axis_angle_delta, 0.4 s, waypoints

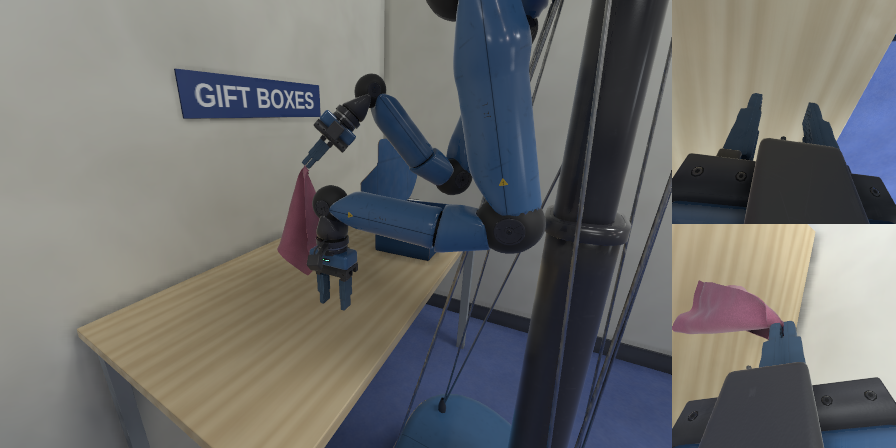R 444 144 380, 52 47 -71, 62 36 70, 2. L 305 248 91, 0 0 -100, -100 -4 0, 45. Base. Camera -65 743 471, 56 -77 -31, -82 -57 -4

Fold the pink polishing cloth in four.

right position: -0.7 0.8 -1.1; rotation: -0.07 0.93 0.36 3.8; gripper: 0.5
left position: 0.0 0.0 0.0; rotation: -0.25 -0.94 0.24 0.1
